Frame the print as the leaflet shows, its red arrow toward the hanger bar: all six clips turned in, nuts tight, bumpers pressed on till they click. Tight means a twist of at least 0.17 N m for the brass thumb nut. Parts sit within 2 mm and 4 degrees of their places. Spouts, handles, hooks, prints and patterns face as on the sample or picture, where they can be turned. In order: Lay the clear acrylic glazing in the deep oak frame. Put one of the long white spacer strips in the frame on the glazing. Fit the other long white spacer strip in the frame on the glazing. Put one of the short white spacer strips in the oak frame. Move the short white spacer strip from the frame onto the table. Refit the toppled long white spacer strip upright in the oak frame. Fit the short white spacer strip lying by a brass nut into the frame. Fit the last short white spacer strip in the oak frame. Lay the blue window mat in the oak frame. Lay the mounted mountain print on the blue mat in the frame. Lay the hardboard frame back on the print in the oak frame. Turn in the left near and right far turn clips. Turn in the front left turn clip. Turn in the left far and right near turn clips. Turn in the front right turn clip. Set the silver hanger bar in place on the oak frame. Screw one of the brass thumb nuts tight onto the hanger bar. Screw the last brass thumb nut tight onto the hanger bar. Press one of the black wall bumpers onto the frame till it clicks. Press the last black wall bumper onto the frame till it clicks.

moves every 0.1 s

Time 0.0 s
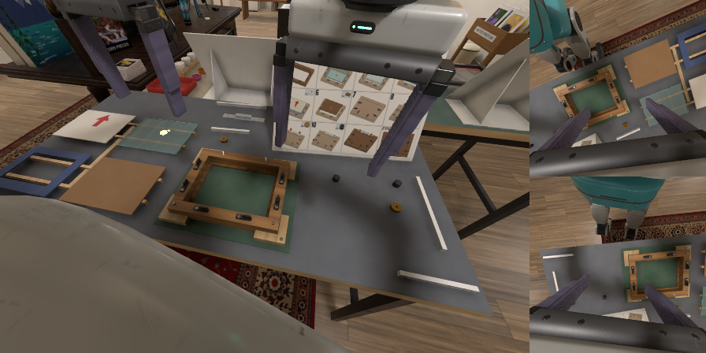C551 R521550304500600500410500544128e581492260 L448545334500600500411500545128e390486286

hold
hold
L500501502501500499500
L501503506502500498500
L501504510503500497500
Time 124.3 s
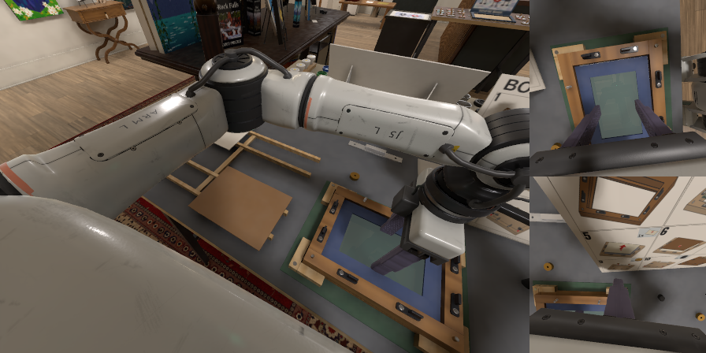C551 R605583306500600500579500438000e617507232 L559597286500600500447500415079e490531316

L500501500500500500490
L500501500500500500490
L500500500500500500490
L500500500500500501496
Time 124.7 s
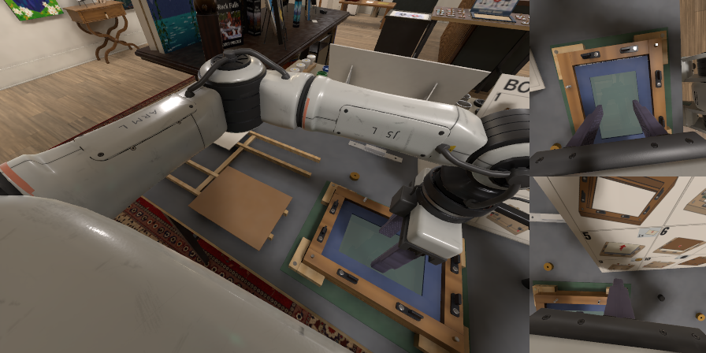C551 R604583306500600500579500438000e617507232 L558597286501600500447500415069e489531316

hold
hold
hold
R507500486 L500488500
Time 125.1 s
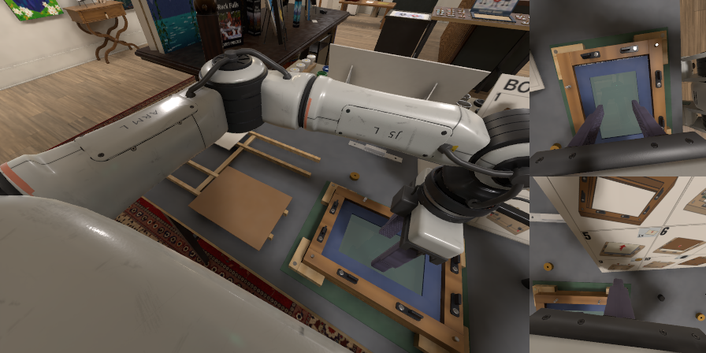C551 R605583306500600500579500438000e617507232 L558597286500600500447500415065e490531316

R514500472 L500477500500500500460
R516500466 L500474499500500500460
R514500470 L500476500500500500460
R509500482 L500485500500500500475
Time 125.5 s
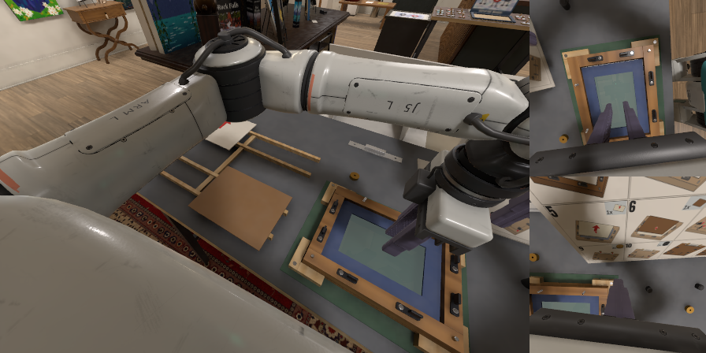C551 R611583293500600501579500438000e622509218 L558587286500600500447500415025e490526316

hold
hold
hold
hold
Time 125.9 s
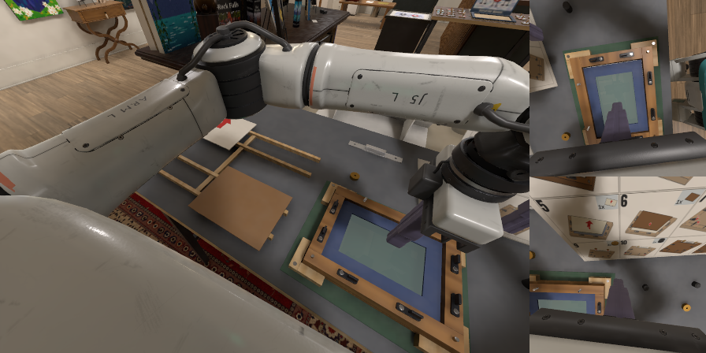C551 R611583291500600500579500438000e623509217 L559586286500600500447500415000e490525315

hold
B500500505
B500500518
B500500532
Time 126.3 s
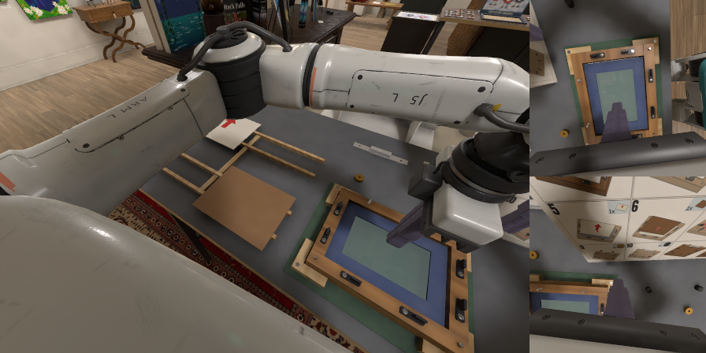C551 R611583291500600500579500438000e623509215 L558586286500600500447500415000e491525316

R499500501 L499500502 B500500538
L499500501 B500500530
hold
R501500498
